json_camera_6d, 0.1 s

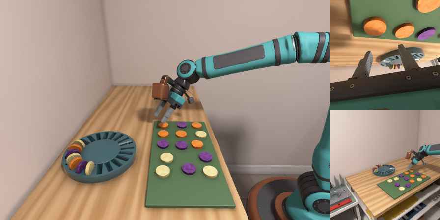R -21 29 798, -54 84 9, 49 40 -78, 57. Base. Camera 455, 1 -89 -45
{"arm": {"position": [-0.021, 0.029, 0.798], "rotation": [0.682, 0.379, 0.625, 0.489, 0.399, -0.776], "gripper": 0.057}, "base": [0.000, 0.000, 0.000]}

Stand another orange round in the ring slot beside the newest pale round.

{"arm": {"position": [-0.006, 0.033, 0.817], "rotation": [0.685, 0.508, 0.522, 0.322, 0.432, -0.843], "gripper": 0.057}, "base": [0.000, 0.000, 0.000]}
